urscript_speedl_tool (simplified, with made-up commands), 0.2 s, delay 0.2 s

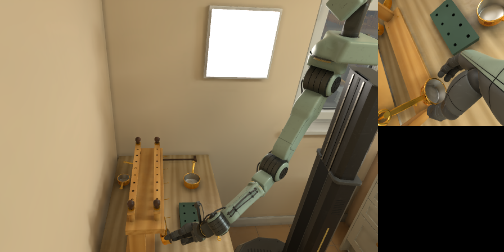R -22 1029 790, -90 42 -10, 27 73 63, 73, tips 20 10 148, 30 102 150, 8 102 150, -13 48 79. Base. Camera 1147, 3 51 86, 100 -5 0

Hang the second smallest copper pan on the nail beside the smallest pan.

speedl(in_tool([0.000, 0.001, -0.071, 0.00, 0.00, 0.00]), a=5)
rq_move(94)
set_thumb([0.000, 0.000, 0.000])
set_index([0.000, 0.000, 0.000])
set_middle([0.000, 0.000, 0.000])
set_ring([0.000, 0.000, 0.000])
set_base([0.000, 0.000, 0.00])
